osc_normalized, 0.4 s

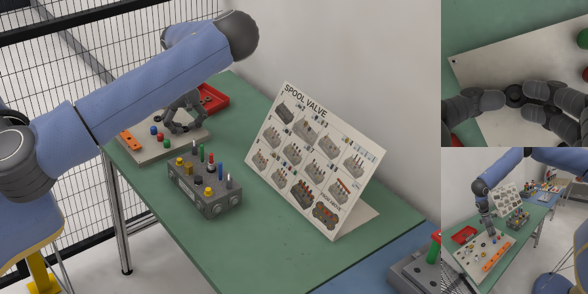R 729 50 6, 0 1 -100, -89 46 0, 18, tips 0 -22 158, 15 18 161, -15 18 160. Base. Camera -191 -1191 1174, 51 59 -63, 75 -66 0

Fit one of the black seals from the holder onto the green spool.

[-0.002, -0.001, 0.089, 0.000, 0.000, 0.000, 0.96, 0.000, 0.009, -0.004, 0.000, -0.014, -0.004, 0.000, -0.014, -0.004, 0.000, 0.000, 0.000]
